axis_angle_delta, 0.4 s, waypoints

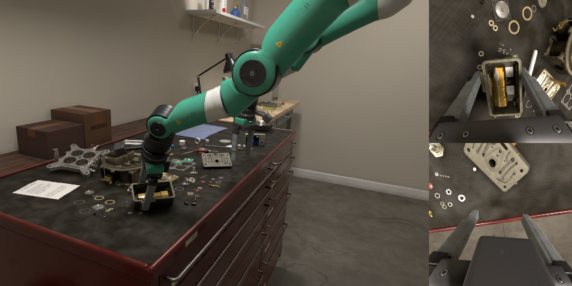R 447 -125 66, 6 1 -100, 0 -100 -1, 80. L 470 297 41, 43 -11 -89, 77 -46 43, 68. Base. Camera -169 814 406, 60 -76 -26, -78 -63 4

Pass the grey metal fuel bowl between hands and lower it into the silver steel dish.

right position: 4.0 1.4 0.9; rotation: 0.11 -0.90 0.43 9.7
left position: 0.9 -0.2 2.5; rotation: 0.18 -0.98 0.00 5.7; gripper: 5.8
